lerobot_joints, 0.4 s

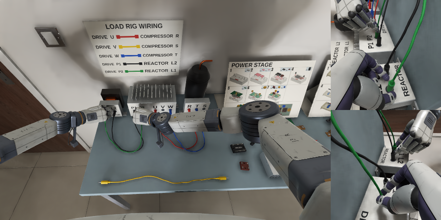R joints 63 10 -109 73 -18 -21 40, 595 121 57, 76 10 -65, -5 99 9, 0, tips 17 38 125, 16 54 126, 7 45 63, -10 42 56, -22 42 51. L joints 40 57 -72 77 -25 20 25, 605 307 58, 75 -2 -66, -5 99 -9, 12, tips 15 -28 124, 15 -66 125, 6 -44 74, -10 -40 66, -22 -40 59. Torso joints 822. Base. Head 0 52. Camera 121 0 707, 62 0 -79, 0 -100 0
{"right_j1.pos": 63.0, "right_j2.pos": 9.6, "right_j3.pos": -109.0, "right_j4.pos": 73.1, "right_j5.pos": -18.3, "right_j6.pos": -21.1, "right_j7.pos": 39.8, "right_grip.pos": 0, "right_thumb_x.pos": 17.1, "right_thumb_y.pos": 38.0, "right_thumb_z.pos": 125.1, "right_index_x.pos": 16.1, "right_index_y.pos": 54.4, "right_index_z.pos": 126.3, "right_middle_x.pos": 6.7, "right_middle_y.pos": 44.8, "right_middle_z.pos": 63.1, "right_ring_x.pos": -10.1, "right_ring_y.pos": 42.2, "right_ring_z.pos": 56.4, "right_little_x.pos": -22.0, "right_little_y.pos": 42.1, "right_little_z.pos": 51.1, "left_j1.pos": 39.7, "left_j2.pos": 57.0, "left_j3.pos": -71.6, "left_j4.pos": 77.4, "left_j5.pos": -24.7, "left_j6.pos": 19.6, "left_j7.pos": 24.5, "left_grip.pos": 12, "left_thumb_x.pos": 14.7, "left_thumb_y.pos": -27.7, "left_thumb_z.pos": 124.1, "left_index_x.pos": 15.4, "left_index_y.pos": -65.8, "left_index_z.pos": 125.3, "left_middle_x.pos": 5.8, "left_middle_y.pos": -43.5, "left_middle_z.pos": 74.0, "left_ring_x.pos": -10.0, "left_ring_y.pos": -40.4, "left_ring_z.pos": 65.8, "left_little_x.pos": -21.8, "left_little_y.pos": -39.5, "left_little_z.pos": 59.0, "t1.pos": 822.2, "forward.pos": 0.0, "left.pos": 0.0, "turn_left.pos": 0.0, "pan.pos": 0.0, "tilt.pos": 52.1}

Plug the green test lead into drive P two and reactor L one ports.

{"right_j1.pos": 63.9, "right_j2.pos": 10.9, "right_j3.pos": -109.6, "right_j4.pos": 77.1, "right_j5.pos": -17.0, "right_j6.pos": -24.6, "right_j7.pos": 38.6, "right_grip.pos": 14, "right_thumb_x.pos": 14.8, "right_thumb_y.pos": 27.1, "right_thumb_z.pos": 124.3, "right_index_x.pos": 15.2, "right_index_y.pos": 67.0, "right_index_z.pos": 125.1, "right_middle_x.pos": 6.7, "right_middle_y.pos": 42.9, "right_middle_z.pos": 71.2, "right_ring_x.pos": -10.1, "right_ring_y.pos": 40.2, "right_ring_z.pos": 65.7, "right_little_x.pos": -21.0, "right_little_y.pos": 40.0, "right_little_z.pos": 56.9, "left_j1.pos": 39.8, "left_j2.pos": 59.0, "left_j3.pos": -72.1, "left_j4.pos": 80.7, "left_j5.pos": -24.8, "left_j6.pos": 18.3, "left_j7.pos": 25.3, "left_grip.pos": 12, "left_thumb_x.pos": 14.9, "left_thumb_y.pos": -27.8, "left_thumb_z.pos": 124.2, "left_index_x.pos": 15.2, "left_index_y.pos": -65.5, "left_index_z.pos": 125.2, "left_middle_x.pos": 5.7, "left_middle_y.pos": -43.6, "left_middle_z.pos": 74.2, "left_ring_x.pos": -10.0, "left_ring_y.pos": -40.4, "left_ring_z.pos": 65.9, "left_little_x.pos": -21.5, "left_little_y.pos": -39.6, "left_little_z.pos": 59.1, "t1.pos": 822.4, "forward.pos": 0.0, "left.pos": -0.1, "turn_left.pos": 0.0, "pan.pos": -0.1, "tilt.pos": 52.1}
